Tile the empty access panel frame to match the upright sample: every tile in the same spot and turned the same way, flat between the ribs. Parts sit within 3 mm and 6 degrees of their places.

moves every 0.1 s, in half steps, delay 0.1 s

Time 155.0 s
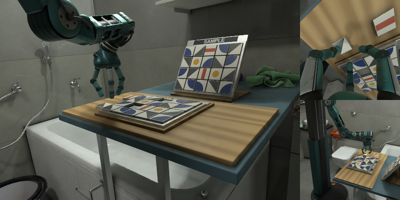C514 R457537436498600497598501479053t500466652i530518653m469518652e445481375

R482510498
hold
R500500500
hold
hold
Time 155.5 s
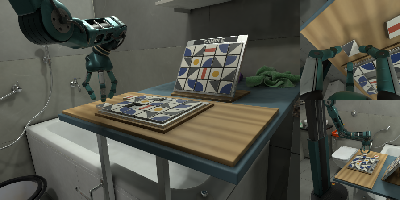C514 R453539436497600497598502479053t500466652i530518653m469518652e444482374

R501512498
R501524498
R500526500
R499522502t500503500i497499500m502499500
R500514500t500505500i496497500m504498500
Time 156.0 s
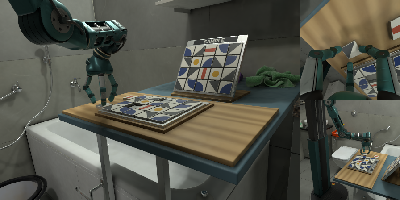C514 R453543436497600497598502479053t500466652i530518653m470518652e444482374

R500508500i496497500m504498500
Rt500505500i500500499m504498500
Rt500505500i501500500m504497500
Rt500505500m505497500
Rt500505500m501500500
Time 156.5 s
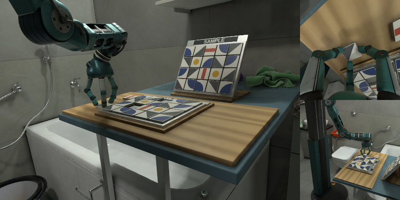C514 R453544436497600497598502479045t500472653i529517652m473516653e444482374

Rt500503499i497498499m504498498
R501502498t500506497i493496497m509495496
Ri493496498
R500500500m509495497
hold
hold
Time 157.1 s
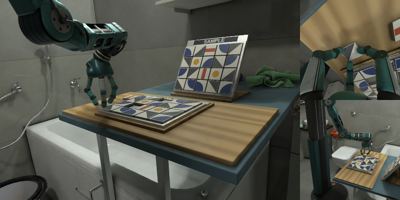C514 R453544436497600497598502479043t500472652i526515651m473516653e444482374

R500500500
hold
R500498500
R500484500
R503470499500502500500
R511464493500514500500
R519466487500528500500
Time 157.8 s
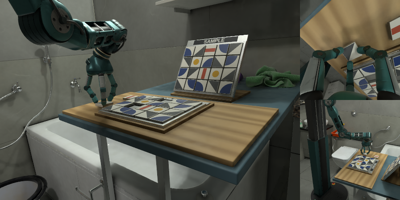C514 R453540435497600497597502478043t500472652i526515652m473516653e444482373

R525476483500536500500
R527486481500538500500
R526492483500538500500
R525496483500538500500
R525498483500538500500
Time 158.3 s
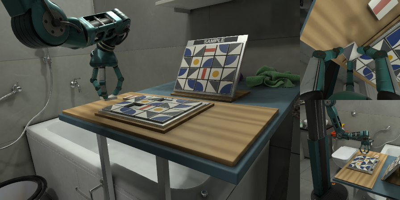C514 R460535431496600498585502447043t500472652i526515652m473516653e443484366

R526498483501540498500
R526498483501540498500
R525500481501538498500
R525500481500538500500
R526500483498538499500
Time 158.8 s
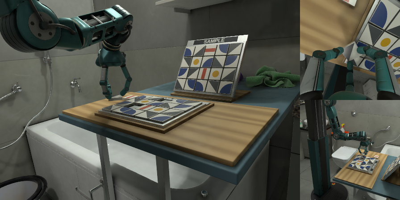C514 R467535426496600500561502421043t500472652i526515652m473516653e440486359

R526500483499538497500
R525500483501538498500
R525500483501538498500
R525500483500538500500
R525500483501538498500
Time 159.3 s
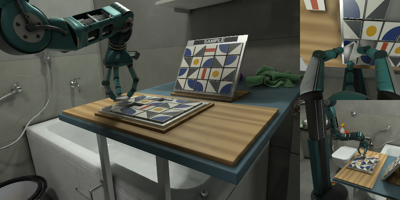C514 R474535422497600501529501404043t500472652i526515652m473516653e438487354

R525500483499538497500
R526502483498538499500
R526502483500540500500
R525502483501540498500
R522504484499536497500
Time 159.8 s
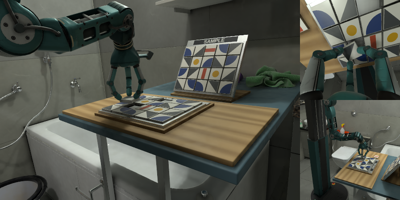C514 R480535417497600502493501400043t500472652i526515652m473516653e435488351

R516502490499522497500
hold
R500500500500500500500
hold
hold
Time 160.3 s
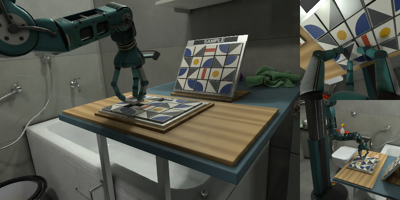C514 R483536416498600501480501402043t500472652i526515652m473516653e435488350

R498508499
R498516499500502500500
R498520499
R498518499
R499514502
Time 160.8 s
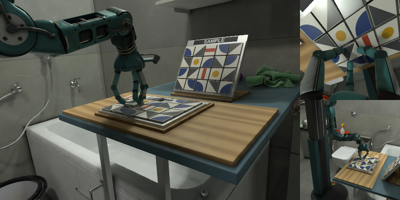C514 R483540416498600501479501402043t500472652i526515652m473516653e434488350

R500512500
R500506500
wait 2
Rt500505499m508496498
Rt500500499i499500500m504498499
Rt500495500i503502501m499501500
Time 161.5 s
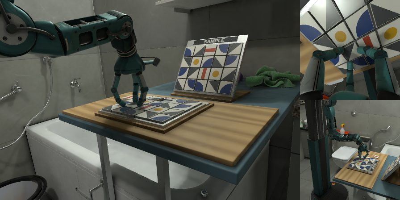C514 R483541416498600501479501402043t500472653i526515652m473516653e434488350

Rt500493500i504503501m497502500
hold
Ri503502500m496502500
hold
Ri504502501m497502501
R500500500i504502501m497502501
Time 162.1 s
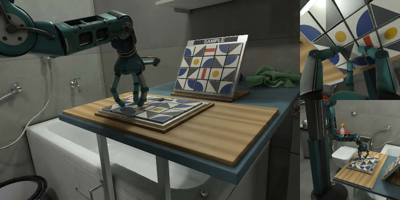C514 R483541416498600501479501402051t500465652i528516652m470517652e434488350

R500496500
R498488512i504502501
R495476536500498500500m501500500
R490476564500496500500i500500499
R486486590501496503500i499499500m502499500
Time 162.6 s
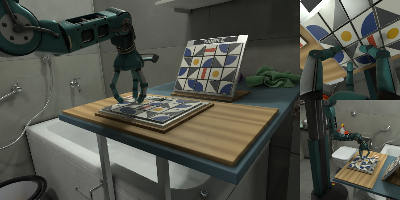C514 R481537423498600501480501402056t500465652i532518653m468518653e437487354

R484496606
R483498610502498501500i499499500
R481500610502500501500
R482500608
R484504594502502501500
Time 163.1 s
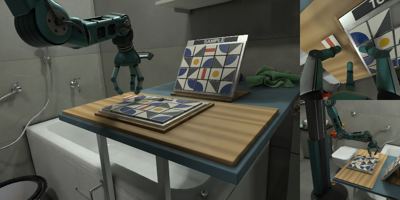C514 R477537451497600501481501402053t500465652i530518652m470517653e445481374

R489512572504502501500
R492514544
hold
R499500502
hold
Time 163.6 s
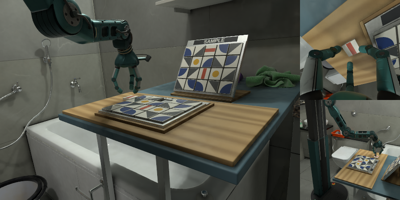C514 R475539462496600503480502402053t500465652i530518652m470517653e447478383

hold
R502512501
R502524501501502498500
R501528498
R501522498500500500500t500503500i498499500m503498500
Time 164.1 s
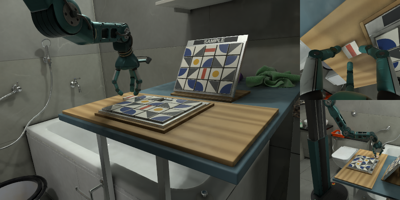C514 R475543462497600503479502402053t500465652i530518652m470517653e447478383

R500514500t500505500i496497500m505497500
R500506500t500505500
R500504500t500505500i496498500m505497500
Rt500505500i501500500m505497500
Rt500505500m502499500
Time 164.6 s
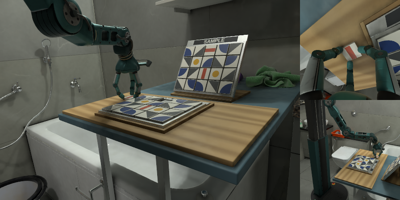C514 R475544462497600503480503402045t500471653i528516653m473516653e447477383

Rt500501500i498499500m503498499
R500504500t500504498i493496498m507496497
R500502500t500506497i491495497m510494496
R500500500
hold
R500498500
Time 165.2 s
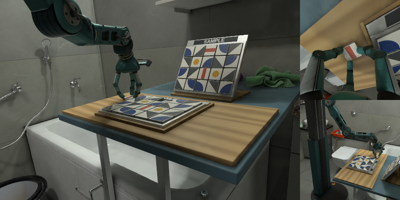C514 R475544462497600503480502402042t500471652i525514651m473516653e447477383

R500486500
R501470498500498500500
R510462489500486500500
R522462478500472500500
R528472471500464500500
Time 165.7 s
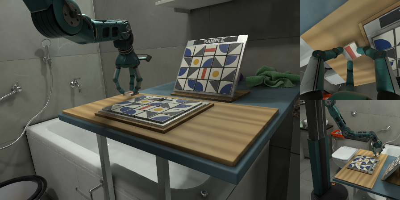C514 R477537460497600503490502401042t500471652i525514652m473515653e448478381

R529484469500462500500
R529494468498462499500
R531498470498460499500
R531498470500460500500
R531498470500462500500
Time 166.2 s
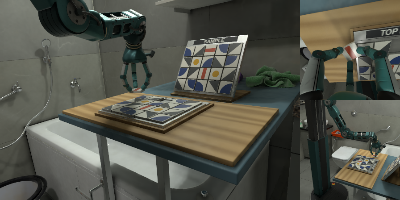C514 R485535451497600501526502403042t500471652i525514652m473515653e454477379

R529500468500462500500
R529500468500462500500
R529500468498460499500
R531498470498460499500
R531500470500462500500
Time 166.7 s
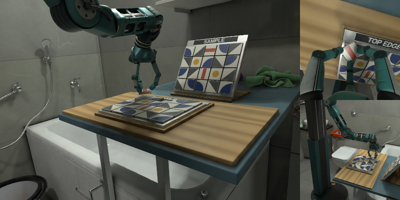C514 R493535443497600500558502419042t500471652i525514652m473515653e461475379

R531500468500462500500
R530500466498460499500
R529498468498462499500
R529500468500462500500
R531500468500462500500
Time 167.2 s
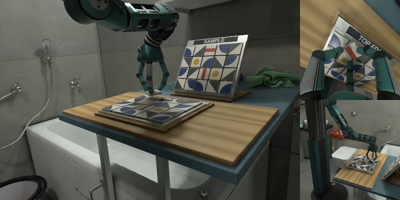C514 R501535434497600499583502444042t500471652i525514652m473515653e469470380

R531500468498460499500
R531500468499460497500
R529504469501462498500
R526504471500466500500
R516502482500478500500
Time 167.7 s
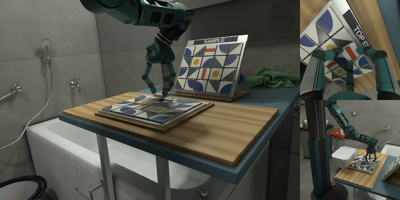C514 R509536426498600499597501476042t500471652i525514652m473515653e476464382

hold
R500500500498500499500
hold
hold
R501508498
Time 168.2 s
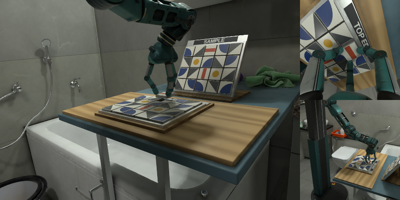C514 R510536425499600498598501480042t500471652i525514652m473515653e477463383

R501516498
R500520500
R500518500
R500514500
R500510500
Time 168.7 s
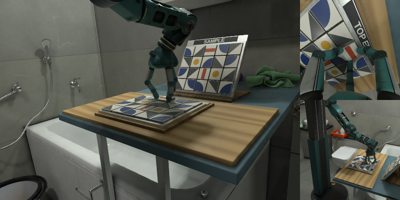C514 R510540425499600498598501480042t500471652i524514651m473515653e479462384

R500506500
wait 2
R498504499
Rt500504499i498499500m506496498
R498502499t500498500i502501501m501500499
Rt500495500i505503501m497502500
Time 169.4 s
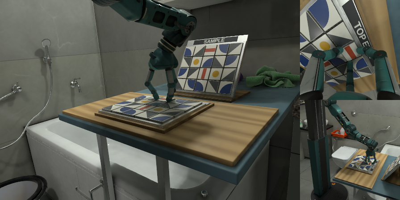C514 R510541425499600498598500479042t500471652i524514652m473515653e479461384

Rt500494500i506503501m496502500
Rt500494500m495503500
Ri502501500
Rt500499500m496502500
Rt500501500
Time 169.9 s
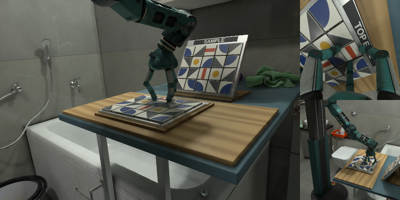C514 R510541425499600498598501479054t500464652i530517653m470518652e479461384

R502498501
R502490501
R503468497501504498500m500500501
R502450492503510497500m501499500
R503454490508516490500m502499500
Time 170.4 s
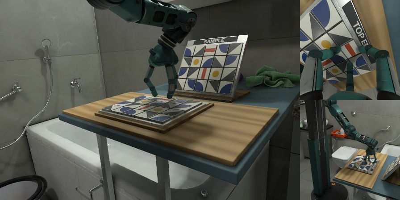C514 R510535424500600499597500476054t500465652i530517653m468518653e476465381

R504464489514522483500
R506466481515528486500
R513460473513534492500
R519462466509536497500
R525466462506536500500
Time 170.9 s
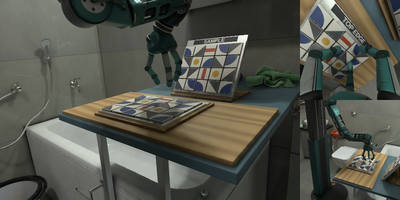C514 R513525419511599509587495451053t500465652i530517653m470518652e467475370

R529472457503536505500
R532478452499536508500
R534484448496536511500
R536488447494536513500
R537492445491534514500
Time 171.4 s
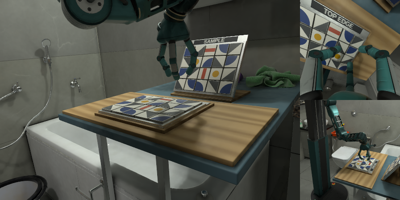C514 R522519406506600505566500425053t500465652i530517653m470518652e471475364

R535496450492530512500
R523498469493520508500
hold
R501500498
R498500499
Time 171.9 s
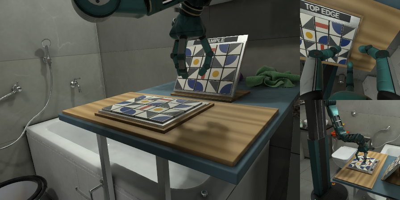C514 R527518399500600500554500416053t500465652i530517653m470518652e475473362

hold
hold
hold
hold
hold
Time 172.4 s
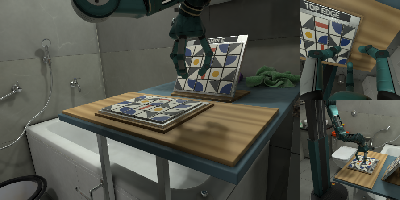C514 R527518398500600500554500416053t500465652i530517653m470518652e475473362

hold
hold
hold
hold
hold
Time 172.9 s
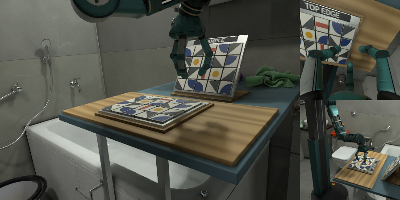C514 R526518398500600500554500416053t500465652i530517653m470518652e475473362

hold
hold
hold
hold
hold
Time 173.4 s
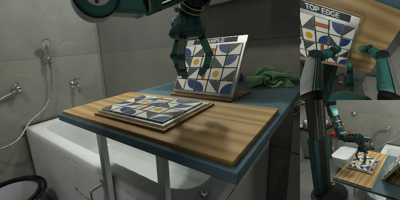C514 R526518398500600500554500416053t500465652i530517653m470518652e475473362

done
